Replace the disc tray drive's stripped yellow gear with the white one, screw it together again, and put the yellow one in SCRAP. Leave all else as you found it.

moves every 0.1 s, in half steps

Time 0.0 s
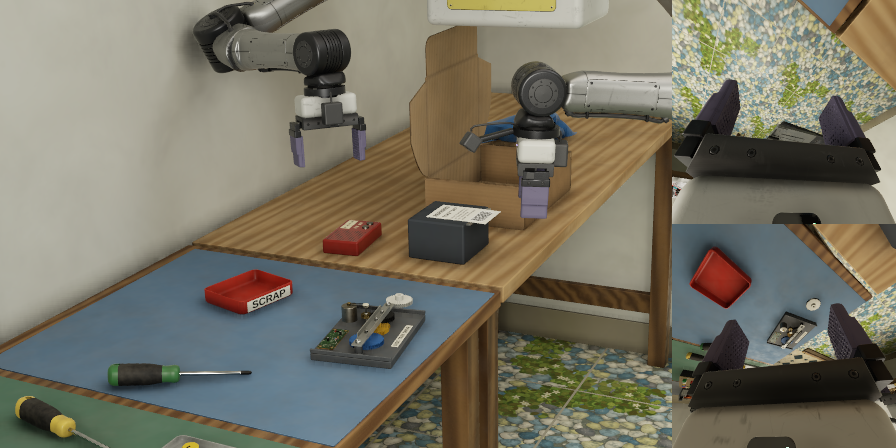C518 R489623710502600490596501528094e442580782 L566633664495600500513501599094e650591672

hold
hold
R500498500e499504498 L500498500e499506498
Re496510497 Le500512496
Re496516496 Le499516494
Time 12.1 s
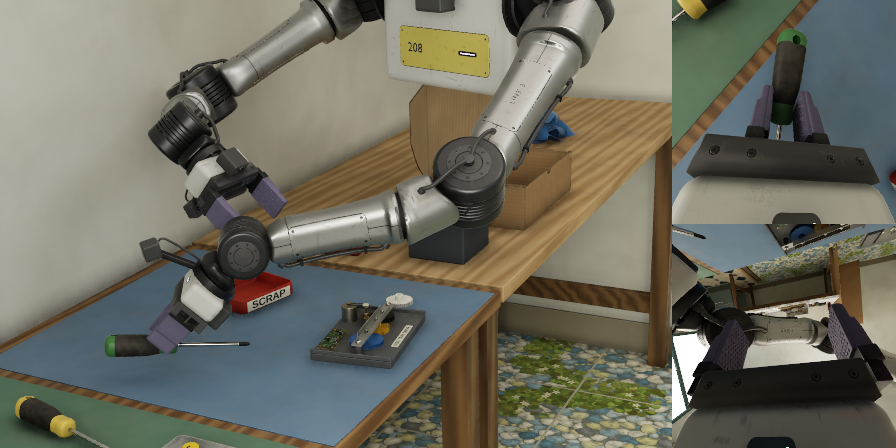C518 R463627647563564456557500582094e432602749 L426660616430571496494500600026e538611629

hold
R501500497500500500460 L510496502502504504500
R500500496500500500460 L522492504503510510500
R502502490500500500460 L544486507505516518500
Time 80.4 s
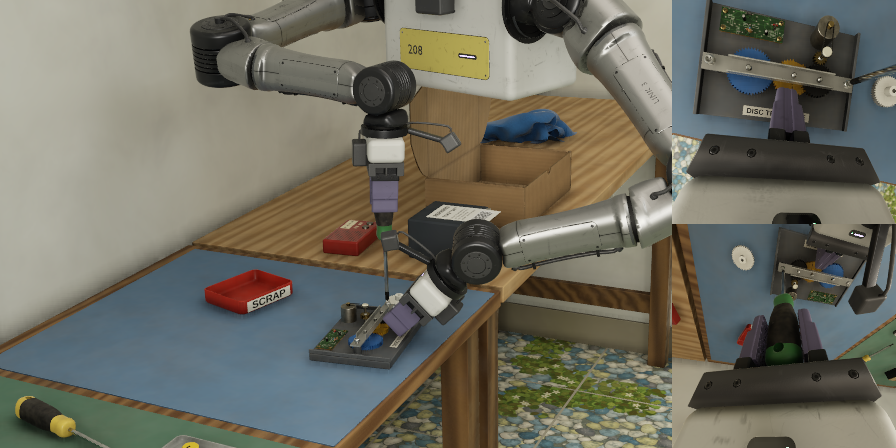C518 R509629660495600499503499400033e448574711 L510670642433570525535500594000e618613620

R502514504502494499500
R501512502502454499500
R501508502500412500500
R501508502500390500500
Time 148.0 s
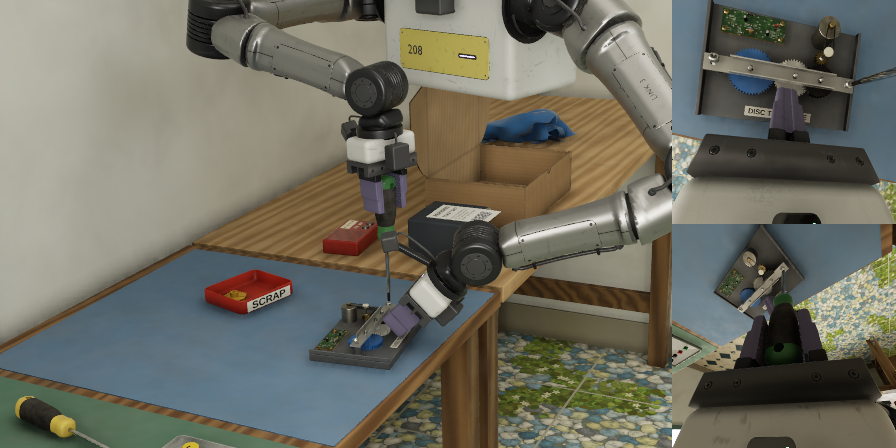C518 R510629660503600497573500568033e447563711 L510670641433570526536500593000e617610618

R501500502500384500500
R502500504500386500500
R502500504500386500500
R501500502500386500500
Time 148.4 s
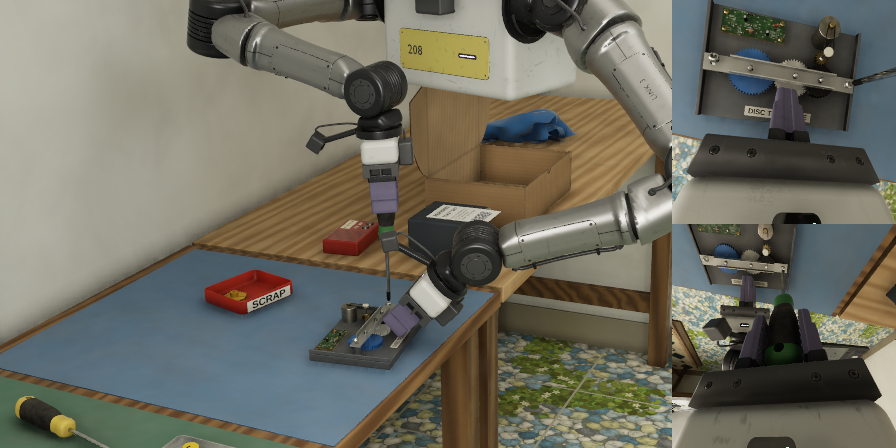C518 R510629660504600500499500600033e447562710 L510670641433570526536500593000e617610618

R499500503500386500500
R499500503500386500500
R499500503500386500500e504490496
R501502502500384500500
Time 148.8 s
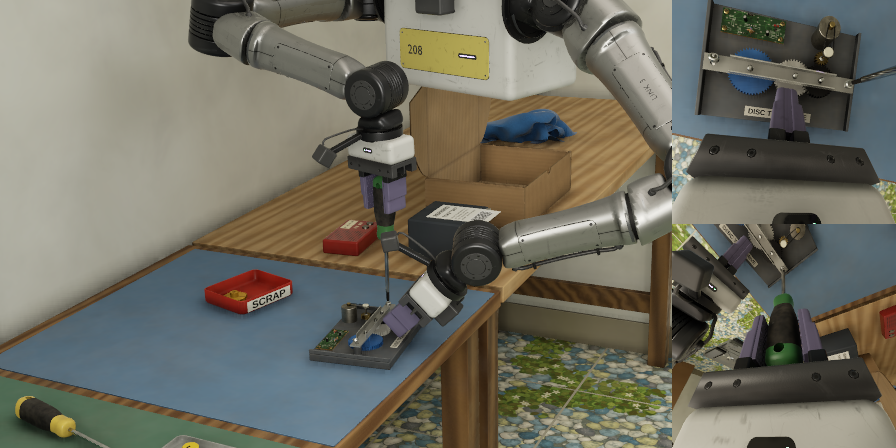C518 R509629660503600503425500566033e448561710 L510670641433570526536500593000e617610618

R501500502500386500500
R501500502500386500500
R498500501500386500500
R498500501500394500500
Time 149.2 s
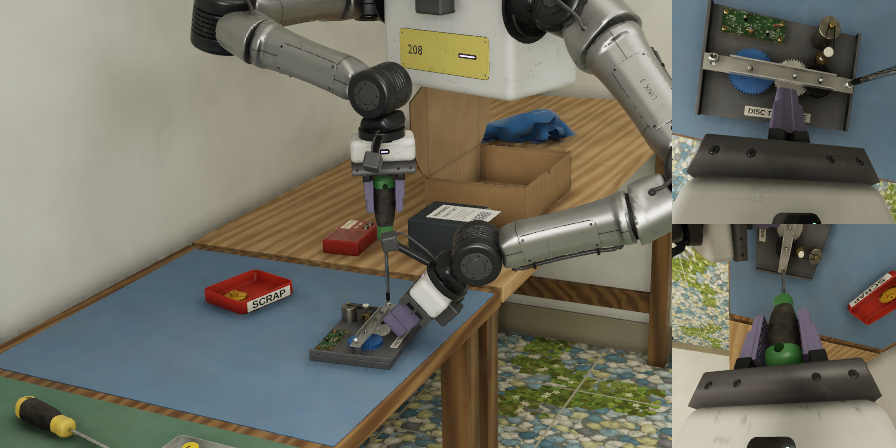C518 R509629660499600504400500490033e449561709 L510670641433570526536500593000e617610618

R501500502500432500500
R501500502500472500500
R501500502
hold
hold
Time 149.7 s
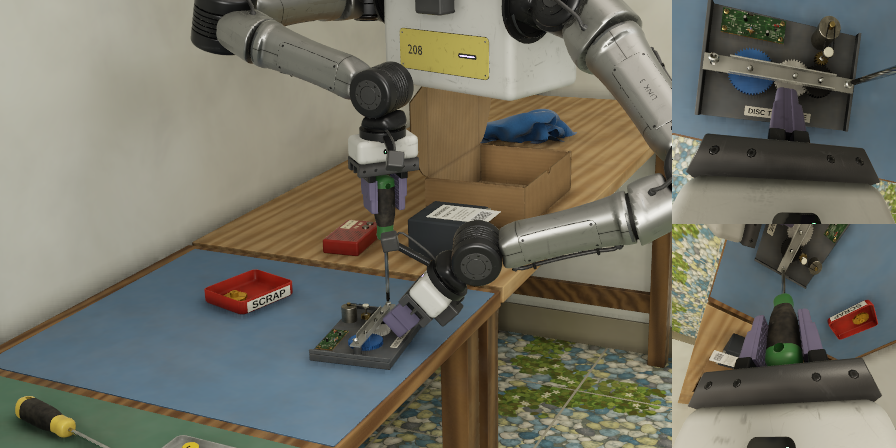C518 R509629660499600504405500469033e449561708 L510670641433570526536500593000e617610618

R501508502
R501514502500508500500
R501512502500546500500
R501508502500588500500
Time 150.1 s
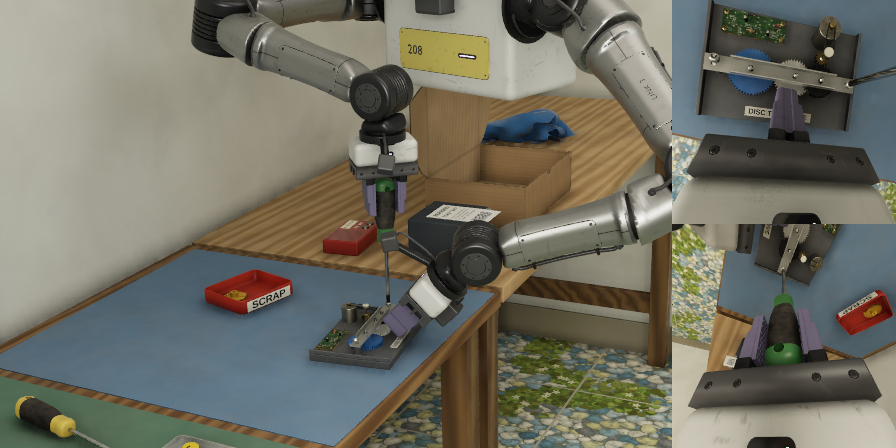C518 R509630660499600504400500490033e449561708 L510670641433570526536500593000e617610618

R501508502500610500500e494502505
R501508502500616500500e494502505
R501508502500616500500
R503508501500616500500
